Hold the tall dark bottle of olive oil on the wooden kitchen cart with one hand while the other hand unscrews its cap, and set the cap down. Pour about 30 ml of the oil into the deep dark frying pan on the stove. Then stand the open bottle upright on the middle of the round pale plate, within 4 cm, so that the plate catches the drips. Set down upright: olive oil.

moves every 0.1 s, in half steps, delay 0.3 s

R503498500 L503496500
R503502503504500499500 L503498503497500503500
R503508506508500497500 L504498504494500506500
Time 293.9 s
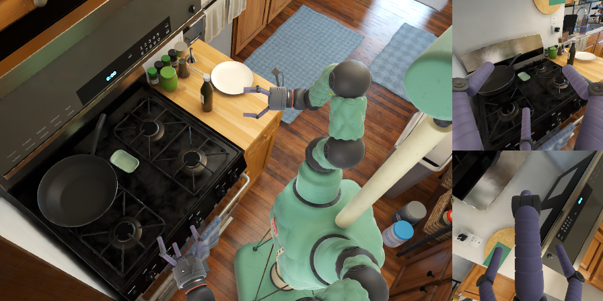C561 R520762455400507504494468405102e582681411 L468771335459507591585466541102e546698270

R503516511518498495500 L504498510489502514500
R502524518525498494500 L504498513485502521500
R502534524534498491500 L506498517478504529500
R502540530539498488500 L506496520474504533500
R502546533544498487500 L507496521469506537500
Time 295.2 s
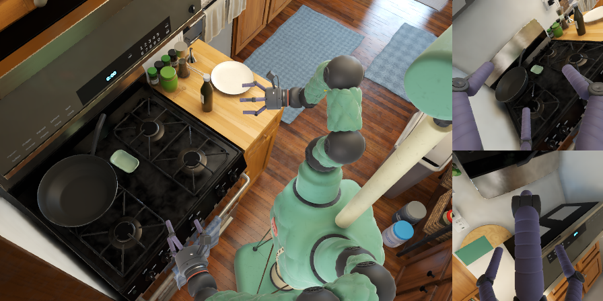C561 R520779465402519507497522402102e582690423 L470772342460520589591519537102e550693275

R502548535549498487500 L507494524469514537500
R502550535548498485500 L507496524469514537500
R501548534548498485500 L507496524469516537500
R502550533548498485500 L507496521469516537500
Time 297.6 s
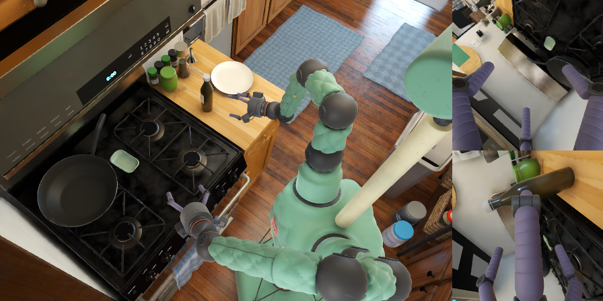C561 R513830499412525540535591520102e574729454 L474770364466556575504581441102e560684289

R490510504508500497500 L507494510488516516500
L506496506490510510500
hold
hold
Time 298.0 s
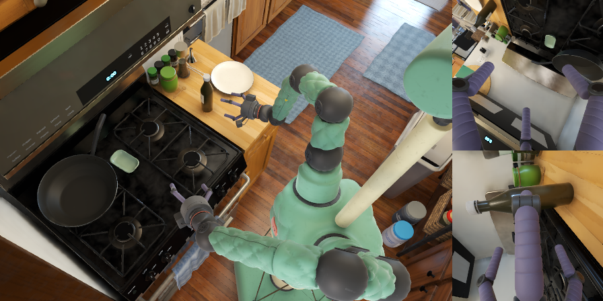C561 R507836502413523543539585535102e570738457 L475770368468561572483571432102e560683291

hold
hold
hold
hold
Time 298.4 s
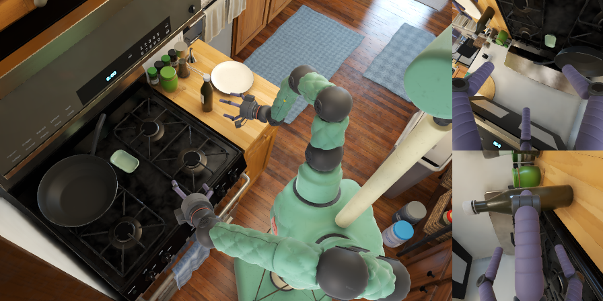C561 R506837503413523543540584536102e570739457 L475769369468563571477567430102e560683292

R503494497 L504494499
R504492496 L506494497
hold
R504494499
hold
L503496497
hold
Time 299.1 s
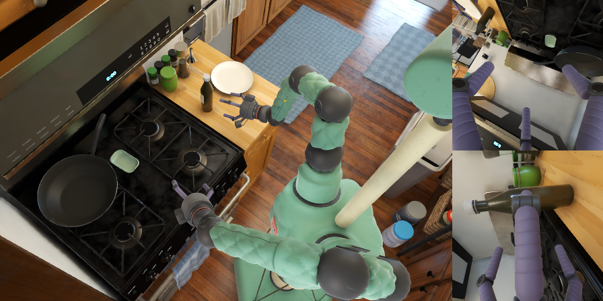C561 R506837502413523543540584536102e570738457 L475769368468563571477567430102e560683292

hold
R494500503 L501498499499504504500
R482506510 L501498501496506507500
R464516520 L502498507490512513500
R448526530 L503496511486518517500
R434532539 L506496517482524521500
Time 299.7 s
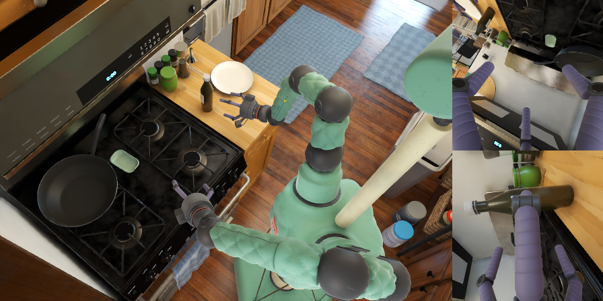C561 R506837503413523543540584536102e570738457 L475769368468563571476567430102e561683292

R426534545 L507494518476528524500
R426532542 L509496520475530526500
R431528536 L509494520474532527500
R440522531 L509494520476534527500
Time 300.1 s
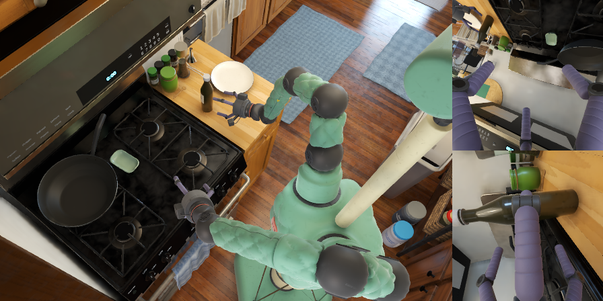C561 R498841508413522543539585536102e566743459 L475769371469565569463559428102e560682293

R447516526 L509494520476534527500
R456510522 L509494520475534526500
R465506516 L509496520475534526500
R480504509 L507494521476536524500
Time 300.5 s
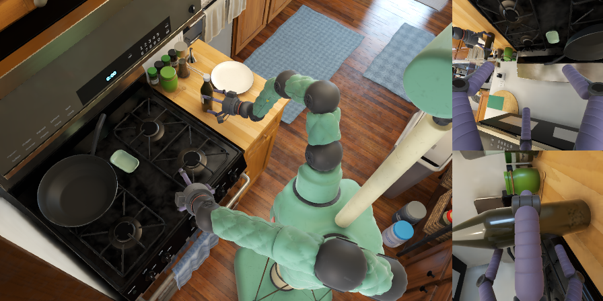C561 R486846514413522543539585536102e560751461 L476769374471570565443542429102e560681296

R492500503500500500460 L507494521476536524500
R499498499500500500460 L507494521478538523500
R501494499500500500460 L509496520478538523500
R501484499 L509496520478538523500
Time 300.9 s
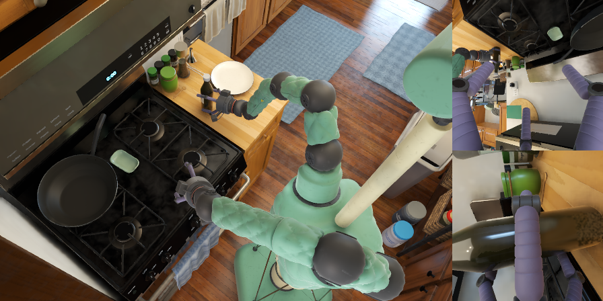C561 R481848517413523543540585536102e557754462 L477768378473575560426523437102e559681298

R501474499 L509496520476538522500
R504468499501500501460 L509496520476538522500
R504466499501500501460 L509496520478538520500
R503470500503500500490 L507496518478538520500
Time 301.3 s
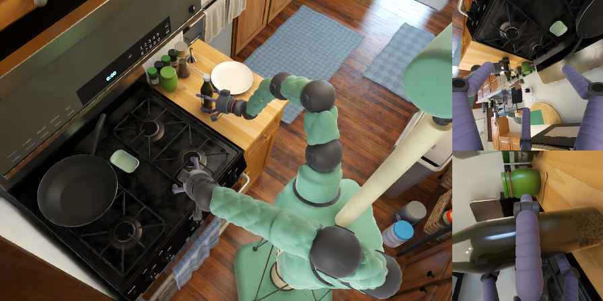C561 R481848517413523543540585536084e556754462 L478768381475579556412506452102e558680302

R503478500501500499490 L509496520478540520500
R501488499500500500490 L509496520479540519500
L507496521479540519500
L509498520480540517500
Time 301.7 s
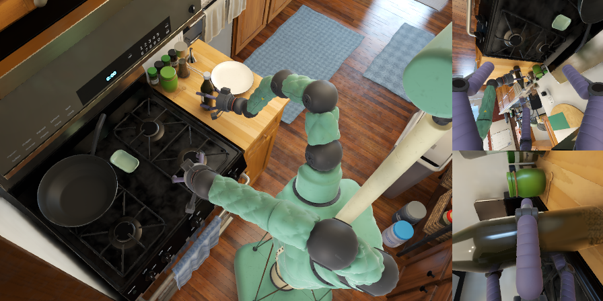C561 R481844517413522543540584536080e557751462 L479768385477583551404491472102e557680305

L507498518480540517500
L509498517482538516500
L507498515485534513500
L506496511487526510500
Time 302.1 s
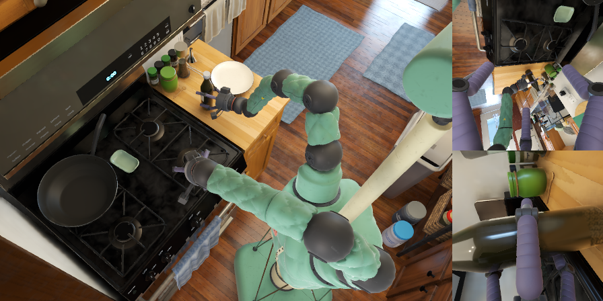C561 R481844517413523543540585536080e557750462 L479768388479587546402479495102e555681309

L506498508492520509500
L506498503
hold
hold
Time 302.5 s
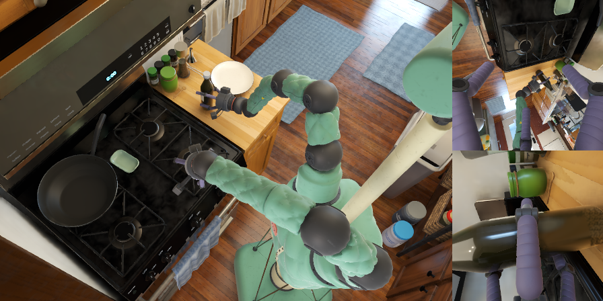C561 R481843517413523543540585536080e557750462 L480768391481589542405473514102e554681312

L503496497500500500500
hold
hold
R503482486501498499500 L504498501499504501500
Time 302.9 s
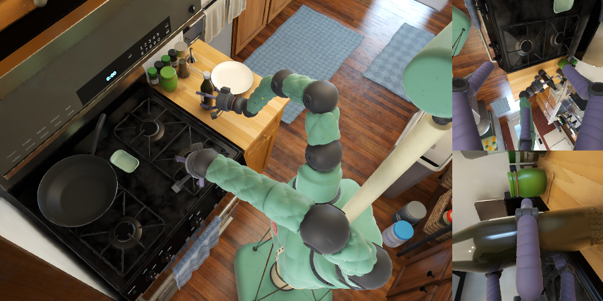C561 R481843517413523543540585536080e557750462 L480768391481589541406472518102e554681313

R504468473501496499500 L504498504494510503497
R504448450501490499500 L506500508492518506500
R503432428501486501500 L507498510489526509493
R503424402501482501500 L509500514485534510500
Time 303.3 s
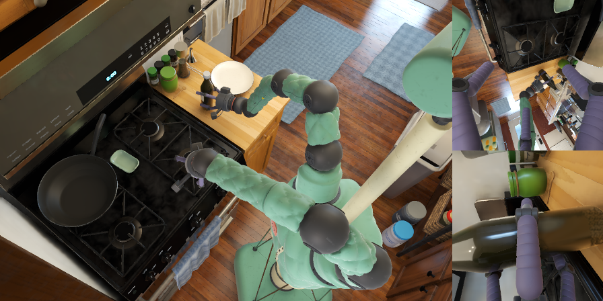C561 R481843516413523543540584536080e557750461 L480768392481589541406472519102e554681313

R502424383501478501500 L509500517483540512495
R504434364500472500500 L507500518482542513500
R505446354500470500500 L507500521483544512496
R505464349500468500500 L509500520483544512500
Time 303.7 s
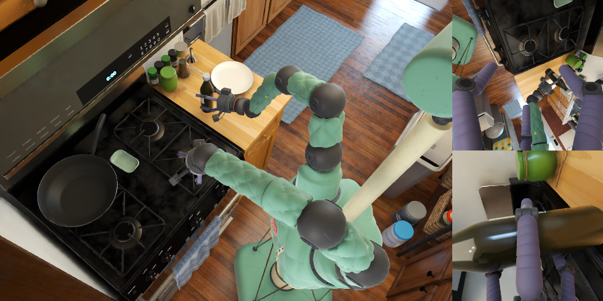C561 R481834505410523537538584539080e559740458 L481769394483591537411470534093e553682315

R505478346500466503500e500472483 L507500521483546512496
R505490343500464503500e493482493 L509500520482546510500
R506494341500464503500 L507500521482546510496
R505496340500466500500 L509502522483546509500
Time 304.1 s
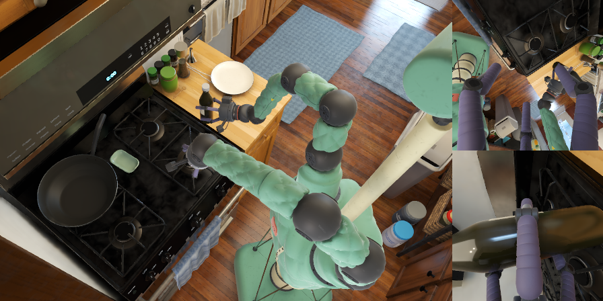C561 R481826483406523523532584544080e561730451 L482769397486594532424469557084e551683320

R506496339500466500500e481496490 L509502520485546507495
R506498339500466500500e477496492 L509502517485546507500
R508498340500466500500 L509502520485546507496
R509498341500464500500 L507502521485548507500
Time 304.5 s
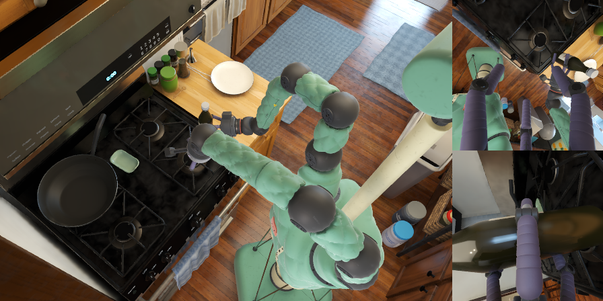C561 R482826460403523506523584549080e561727449 L482770401488596526442472577075e550685325

R509498344500466500500 L509504522485548504496
R509498356500468500500e467510488 L509504520485548504500
R508498371500472500500e462512493 L509504520486548503496
R507498398500478500500 L509504520486548503500
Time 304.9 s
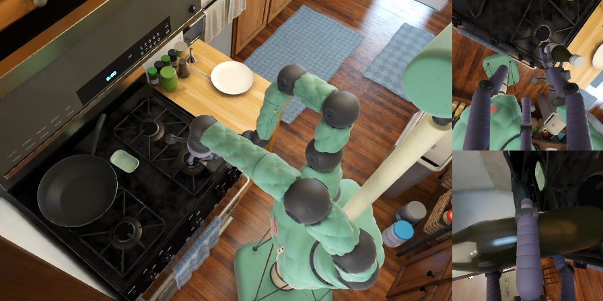C561 R482826435404523488514584552080e558726446 L483771404491597521465477591065e548686330

R506496428501484501500 L507504521486548503496
R504494456 L510506521487548502500
L510504521487548502497
R504494490 L509504520489548500500
